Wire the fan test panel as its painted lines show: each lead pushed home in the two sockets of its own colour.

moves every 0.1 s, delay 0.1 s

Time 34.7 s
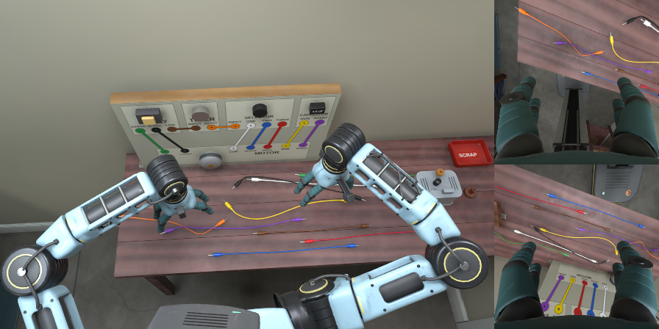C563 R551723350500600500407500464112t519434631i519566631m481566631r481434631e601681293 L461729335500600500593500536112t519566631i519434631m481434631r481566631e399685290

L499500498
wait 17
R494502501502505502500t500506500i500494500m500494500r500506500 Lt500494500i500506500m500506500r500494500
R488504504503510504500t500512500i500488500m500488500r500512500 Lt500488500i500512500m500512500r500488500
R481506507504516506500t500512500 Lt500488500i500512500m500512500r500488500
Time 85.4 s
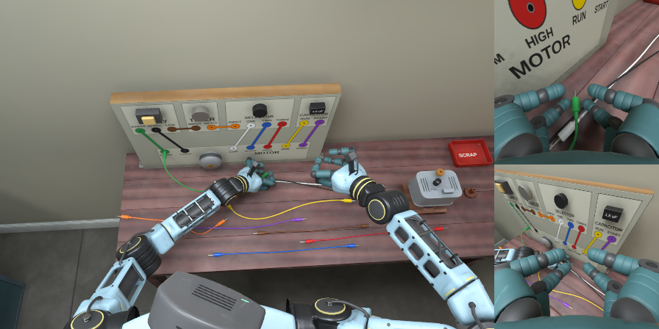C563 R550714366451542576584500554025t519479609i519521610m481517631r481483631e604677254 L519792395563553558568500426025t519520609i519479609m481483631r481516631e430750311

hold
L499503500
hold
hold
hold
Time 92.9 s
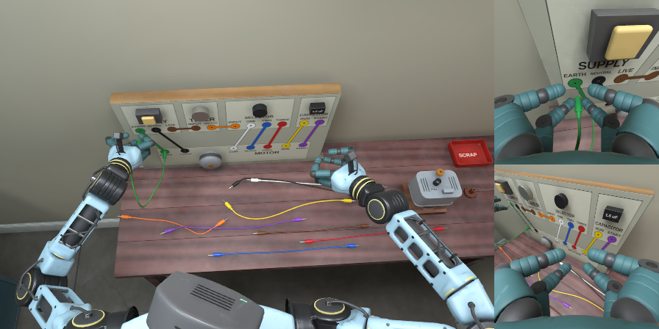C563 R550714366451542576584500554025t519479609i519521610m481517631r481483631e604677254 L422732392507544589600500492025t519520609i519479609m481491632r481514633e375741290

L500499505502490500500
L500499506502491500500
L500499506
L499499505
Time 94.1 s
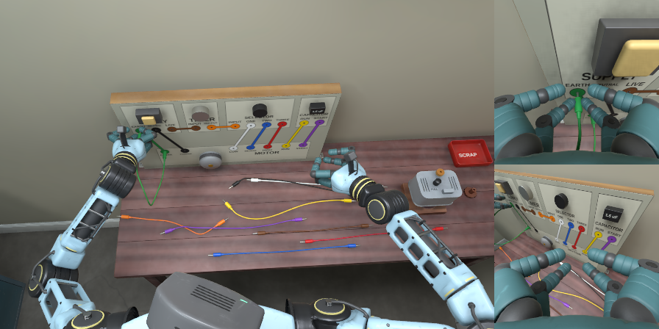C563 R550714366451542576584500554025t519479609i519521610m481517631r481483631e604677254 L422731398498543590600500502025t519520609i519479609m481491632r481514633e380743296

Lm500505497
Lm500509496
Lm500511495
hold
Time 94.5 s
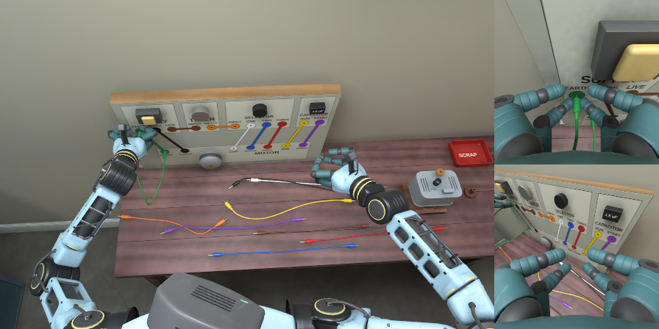C563 R550714366451542576584500554025t519479609i519521610m481517631r481483631e604677254 L422731399498543590600500502025t519520609i519479609m481489631r481512633e381743296

hold
hold
Lm500494500r500503500
Lm500492499r500506500
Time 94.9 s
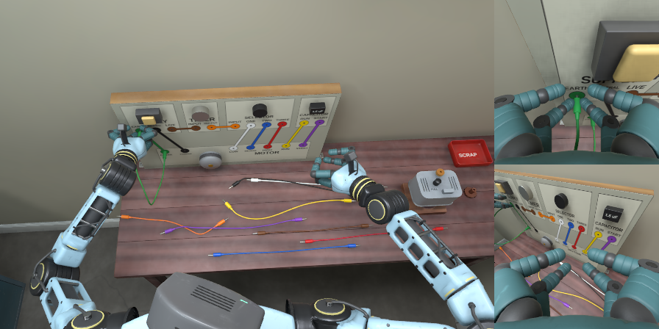C563 R550714366451542576584500554025t519479609i519521610m481517631r481483631e604677254 L422731399498543590600500502025t519520609i519479609m481490631r481512633e381743296

Lr500508500
Lm500494500
Lm500499501r500501499
Lr500498499
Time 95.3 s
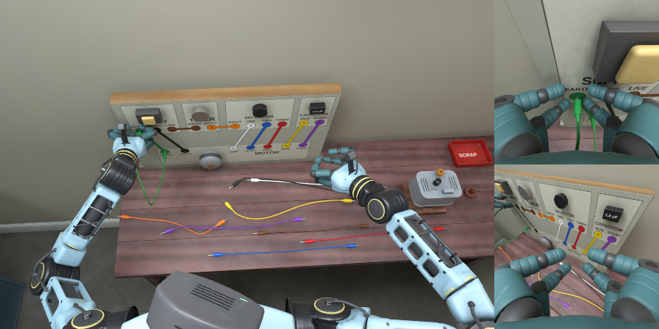C563 R550714367451542576584500554025t519479609i519521610m481517631r481483631e604677254 L422731400498543590600500502025t519520609i519479609m481482630r481519633e381743297

Lr500497499
hold
Lm500501500
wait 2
L501501488500498500500
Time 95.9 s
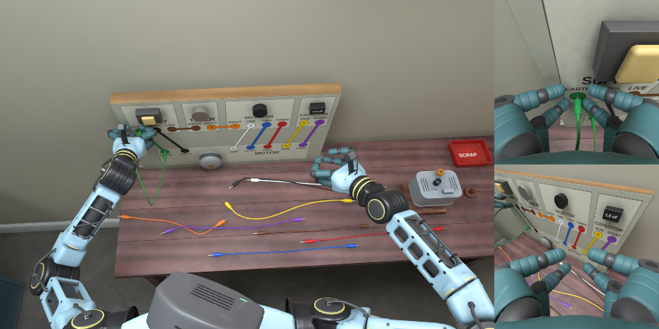C563 R550714366451542576584500554025t519479609i519521610m481517631r481483631e604677254 L422731399498543590600500502025t519520609i519479609m481483631r481517632e381743296

L502503478500496500500
L502503479
L501501486
hold
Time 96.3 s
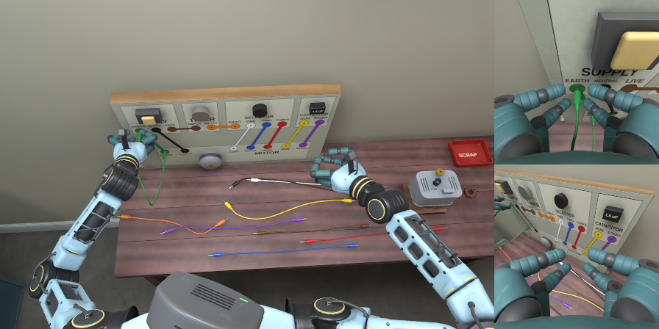C563 R550714366451542576584500554025t519479609i519521610m481517631r481483631e604677254 L423732395495543590600500505025t519520609i519479609m481483631r481517632e380744294

hold
hold
hold
Lm500508500r500492499
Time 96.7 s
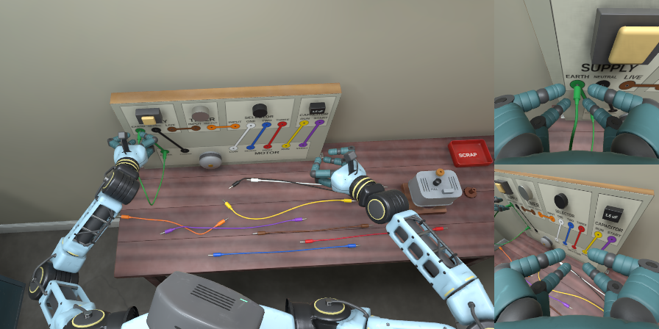C563 R550714367451542576584500554025t519479609i519521610m481517631r481483631e604677254 L423732394495543590600500506025t519520609i519479609m481483631r481517632e380745294

Lm500511498r500488497
Lm500511498
Lr500493498
Lm500509497r500491497
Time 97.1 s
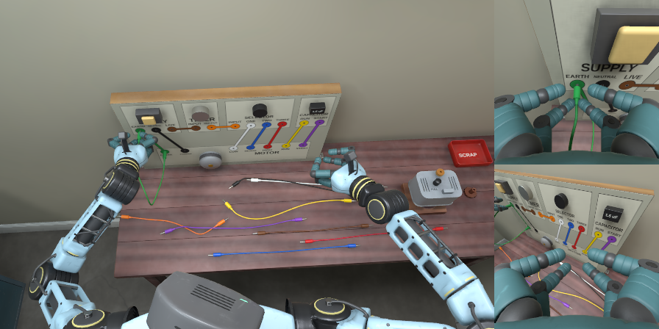C563 R550714366451542576584500554025t519479609i519521610m481517631r481483631e604677254 L423732394495543590600500506025t519520609i519479609m481491630r481510630e380745294

Lm500512496r500488496
Lm500513494r500487495
Lm500514493r500486494
Lm500515493r500485493
Lm500515492
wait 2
L499500504e500498503
L499500508e501497506
L498500512
L498501514
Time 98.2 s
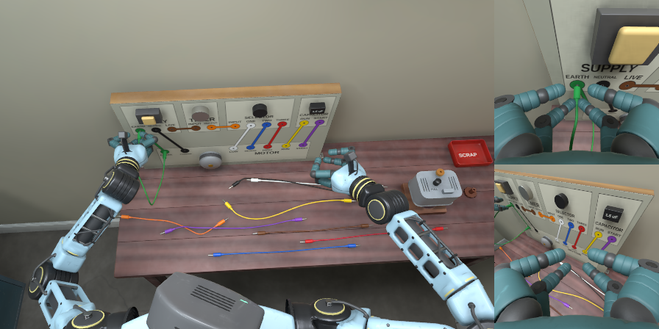C563 R550714366451542576584500554025t519479609i519521610m481517631r481483631e604678254 L423732394495543590600500506025t519520609i519479609m481492630r481509631e380744295

L498501513m500506498r500493497
L498501512m500510497r500490496
L498501510m500512496r500486494
hold
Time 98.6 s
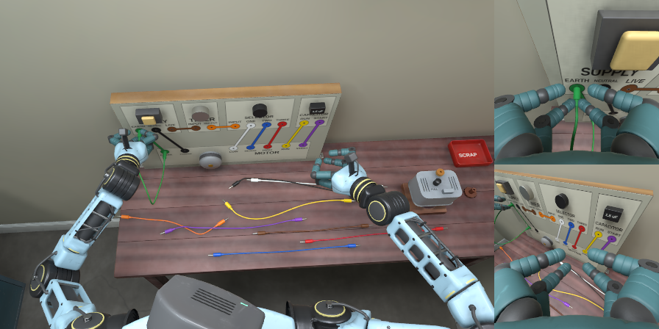C563 R550714366451542576584500554025t519479609i519521610m481517631r481483631e604678254 L423732396495544590600500506025t519520609i519479609m481492630r481509630e381744296

L498501505
L498500501m500513495
L498500498
L499500496
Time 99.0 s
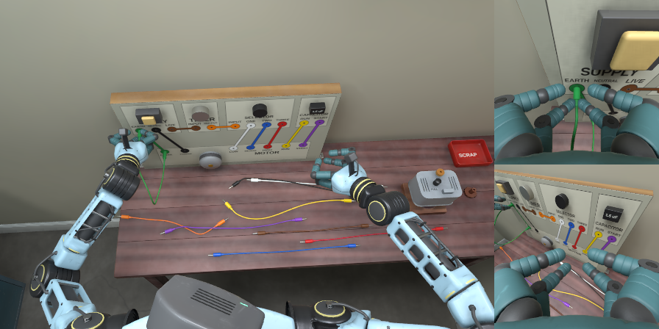C563 R550714366451542576584500554025t519479609i519521610m481517631r481483631e604678254 L423732396495544590600500506025t519520609i519479609m481492630r481509630e381744296

hold
hold
Lm500505498r500494498
Lm500508496r500490496
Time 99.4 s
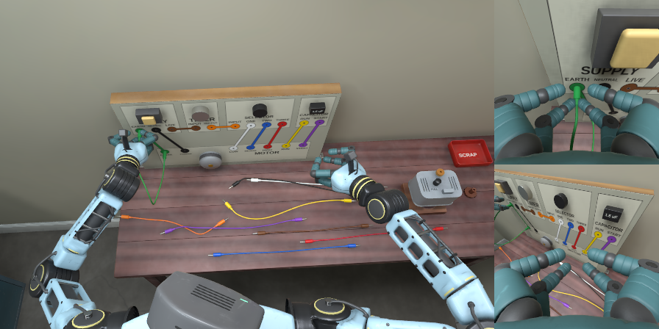C563 R550714367451542576584500554025t519479609i519521610m481517631r481483631e604678254 L423732395495543590600500506025t519520609i519479609m481492631r481509631e380744295

Lm500511494r500486494
Lm500513494r500485493
Lm500499498r500499497
L499499498m500493499r500507499
hold
Lm500492499r500507499
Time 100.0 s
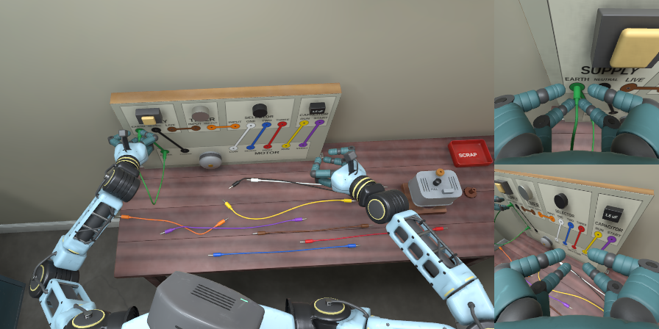C563 R550714366451542576584500554025t519479609i519521610m481517631r481483631e604678254 L423732395495543590600500506025t519520609i519479609m481490630r481511630e380744295

Lm500495501r500505501
Lm500498501r500502501
Lm500500502
Lr500499501
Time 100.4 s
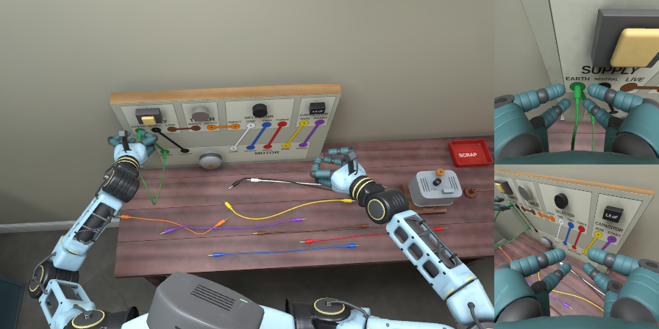C563 R550714366451542576584500554025t519479609i519521610m481517631r481483631e604678254 L423732395495543590600500506025t519520609i519479609m481483630r481518630e380744295

hold
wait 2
Re505510501
Re508519501
Re510525502
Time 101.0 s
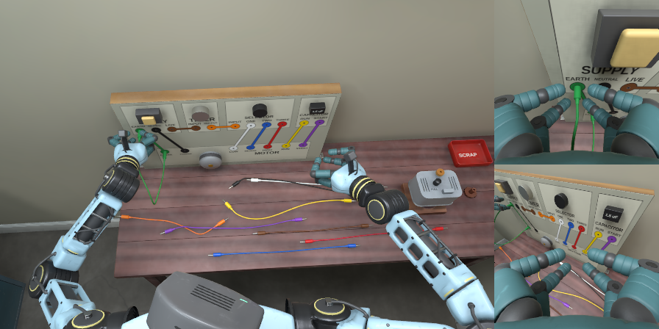C563 R550714366451542576584500554025t519479609i519521610m481517631r481483631e605678254 L423732395495543590600500506025t519520609i519479609m481483631r481517631e380744295

Re510528502
Re509529504
R497506503499501499500e508526511 L500495493
R492518510498501498500 L500485483
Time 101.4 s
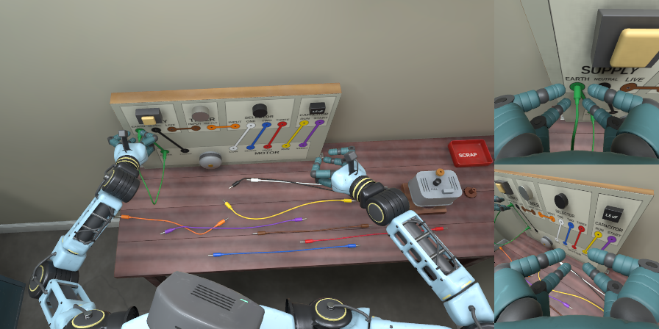C563 R550714366451542576584500554025t519479609i519521610m481517631r481483631e608687254 L423732395495543590600500506025t519520609i519479609m481483631r481517631e380744295

R487533518496502497500 L499474473500503500500
R481545523494503496500 L497466465500507500500
R478552526494505496500 L491461462500512500500e472479480
R475555526494506496500 L484459461500517500500
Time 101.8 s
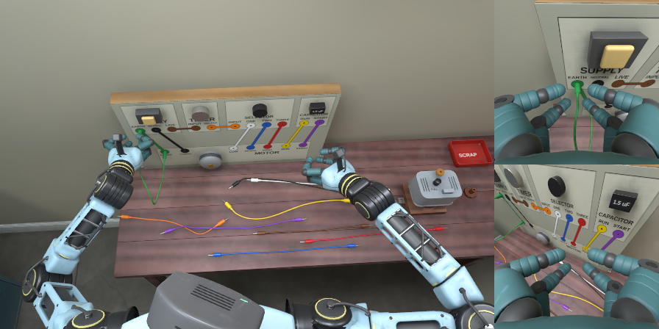C563 R545725372453548574585500553025t519479609i519521610m481517631r481483631e610694264 L422724387499543590600500502025t519520609i519479609m481483631r481517631e377742293

R473556525494507496500 L474464462500522501500
R471556524494507496500 L466472461500525500500e462470438
R470557523493507496500 L465482458500526500500e473485433
R469557523493507496500 L468491454501525500500e492510440
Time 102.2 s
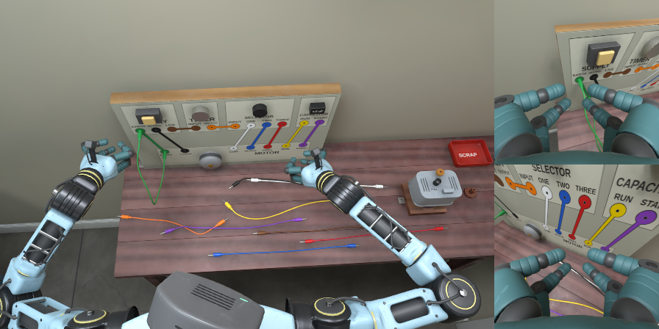C563 R537744381460555574588500548025t519479609i519521610m481517631r481483631e609712280 L414714375519544588598500479025t519520609i519479609m481483631r481517631e365734280

R468558523493507497500 L475498454502521500500e507528453
R468558523493507497500 L482503460502515500500
R468558522494506497500e462543533 L489504470501510500500
R468558521494506497500e460538530 L494503481
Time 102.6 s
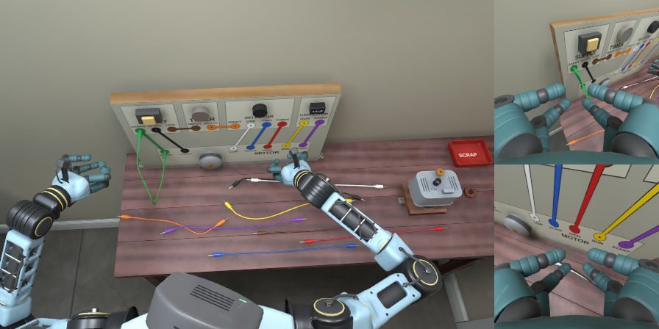C563 R528762389467562572591501541025t519479609i519521610m481517631r481483631e600730293 L407714362538542582591500458025t519520609i519479609m481483631r481517631e365739263

R470559521494506497500 L498502490500503500500
R472560521494506497500
R477555518495505497500
R483546513496503498500
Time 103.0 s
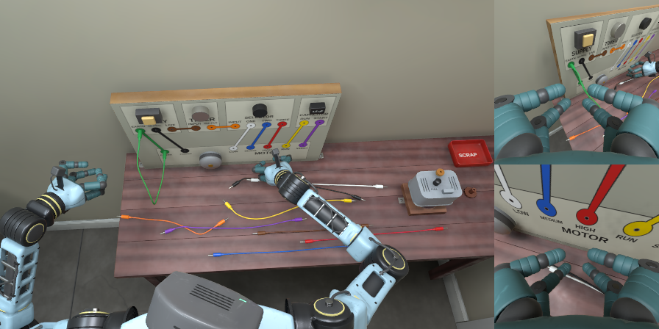C563 R518783397475568569594500534025t519479609i519521610m481517631r481483631e584744303 L406714358541542581589500455025t519520609i519479609m481483631r481517631e367743260

R490533508 L500499498
R496520504
hold
hold
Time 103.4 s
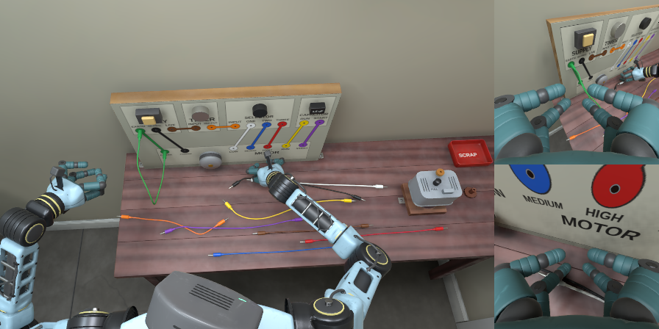C563 R515792400476569568594500533025t519479609i519521610m481517631r481483631e579747305 L406714358541542581589500455025t519520609i519479609m481483631r481517631e367743260

hold
hold
R501500499
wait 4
L502499499
hold
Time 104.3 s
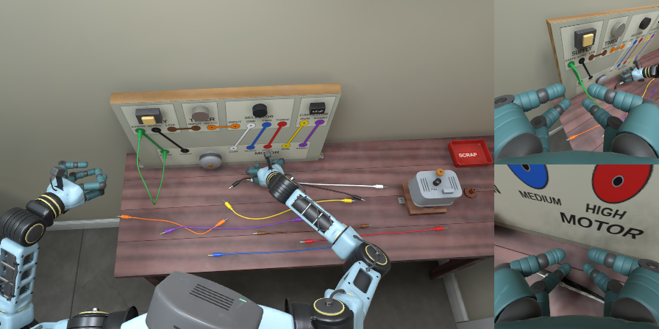C563 R515792400476569568594500533025t519479609i519521610m481517631r481483631e579747305 L406714358541542581589500455025t519520609i519479609m481483631r481517631e367743260

hold
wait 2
R500501499
R501502498
R502502495
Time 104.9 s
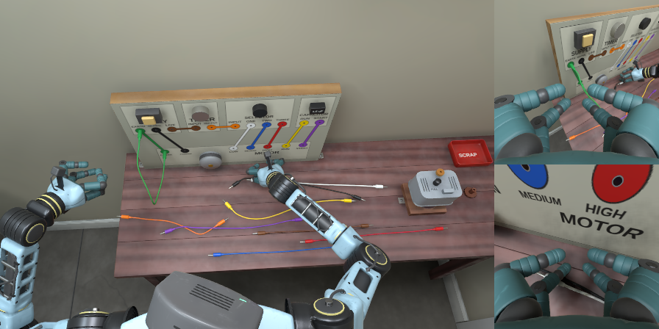C563 R515792400476569568594500533025t519479609i519521610m481517631r481483631e579747305 L406714358541542581589500455025t519520609i519479609m481483631r481517631e367743260

R504501489
R507500481e513497491
R509500475
R511501471
